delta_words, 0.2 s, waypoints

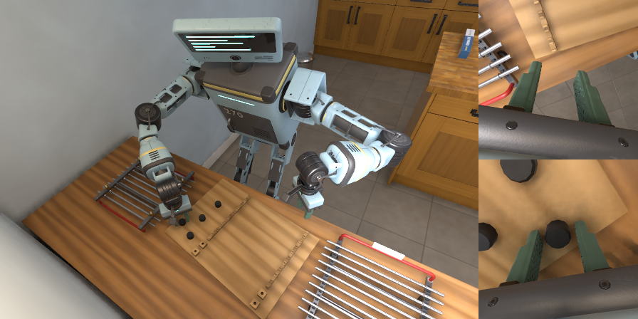R -305 930 582, 0 100 0, -93 0 -37, 38. L 159 769 505, 0 100 1, -30 -1 95, 38. Base. Camera 1754, -5 71 70, 100 8 0

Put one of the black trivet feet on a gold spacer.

R right 0 close 37 L right 0 B500500500
